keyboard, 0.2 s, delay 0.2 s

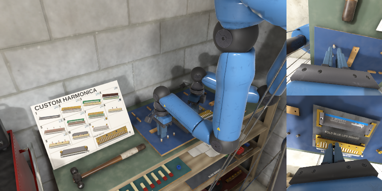R 243 671 931, 0 100 0, 58 0 81, 9. L 58 698 804, 0 100 0, -53 0 85, 16. Base. Camera 757, -2 51 86, 100 5 0

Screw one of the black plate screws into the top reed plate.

R> a1 f3 x2
